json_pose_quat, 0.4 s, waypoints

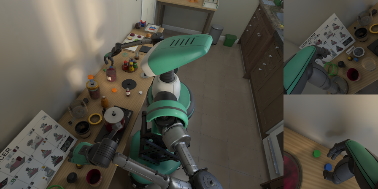R 478 -560 77, -1 1 -100, 91 -42 -2, 36, tips 15 21 124, 24 72 125, 6 73 125, -10 40 66, -21 39 60. L 345 391 355, 0 0 -100, -94 34 0, 96, tips 15 12 123, 21 -106 124, 4 -106 125, -13 -107 122, -28 -104 102. Base. Camera 165 607 996, 0 -66 -75, -100 -5 6
{"right": {"position": [0.478, -0.560, 0.077], "rotation": [0.006, -0.842, -0.539, 0.004], "gripper": 0.036, "thumb": [0.015, 0.021, 0.124], "index": [0.024, 0.072, 0.125], "middle": [0.006, 0.073, 0.125], "ring": [-0.010, 0.040, 0.066], "little": [-0.021, 0.039, 0.060]}, "left": {"position": [0.345, 0.391, 0.355], "rotation": [0.000, -0.575, 0.818, -0.001], "gripper": 0.096, "thumb": [0.015, 0.012, 0.123], "index": [0.021, -0.106, 0.124], "middle": [0.004, -0.106, 0.125], "ring": [-0.013, -0.107, 0.122], "little": [-0.028, -0.104, 0.102]}, "base": [0.000, 0.000, 0.000]}

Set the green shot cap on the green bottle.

{"right": {"position": [0.525, -0.546, 0.040], "rotation": [0.003, -0.818, -0.575, 0.002], "index": [0.024, 0.071, 0.125], "ring": [-0.010, 0.040, 0.065], "little": [-0.021, 0.039, 0.059]}, "left": {"middle": [0.004, -0.106, 0.126]}}
